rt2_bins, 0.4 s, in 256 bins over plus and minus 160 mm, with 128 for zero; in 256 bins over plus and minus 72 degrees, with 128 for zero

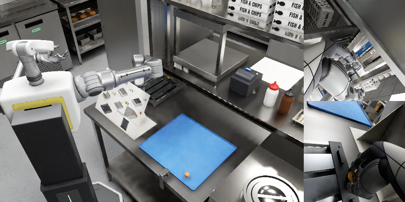R 429 -541 923, 0 0 -100, -98 20 0, 20, tips 16 33 134, 26 69 135, 6 68 135, -11 47 60. L 701 -57 1210, -7 -78 62, 2 63 78, 50, tips 13 -17 134, 26 -84 135, 7 -84 135, -11 -44 71. Base. Camera -1048 -313 2113, 75 -15 -65, -23 -97 -5

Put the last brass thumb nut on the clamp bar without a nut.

0 128 126 128 128 128 44 244 127 128 129 128 128 128 128 128 128 128 128 128 128 128 128 128 128 128 131 128 128 128 128 128 128 128 128 128 128 128 128 128 128 128
